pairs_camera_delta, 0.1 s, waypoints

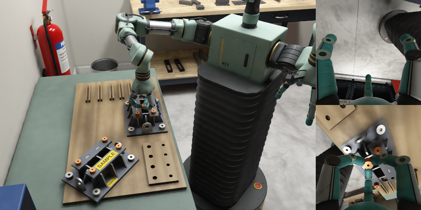R -60 9 1285, 0 81 59, -63 -46 63, 16, tips 0 -16 131, 14 7 132, -13 8 132. L 461 0 947, 1 80 60, -76 -39 53, 142, tips 0 82 147, 71 -41 147, -71 -41 147. Base. Camera 1753, -1 -80 -60

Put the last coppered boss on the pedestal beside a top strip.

R: position x=-22 y=-36 z=+48 rotation rx=+0.5 ry=-0.5 rz=-0.6 grip=-14 thumb thumb_x=+0 thumb_y=+7 thumb_z=-4 index index_x=-11 index_y=-5 index_z=-7 middle middle_x=+10 middle_y=-6 middle_z=-7 | L: position x=+0 y=+0 z=+0 rotation rx=-0.1 ry=+0.0 rz=+0.0 | base forward=+0 left=+0 turn_left=+0.0
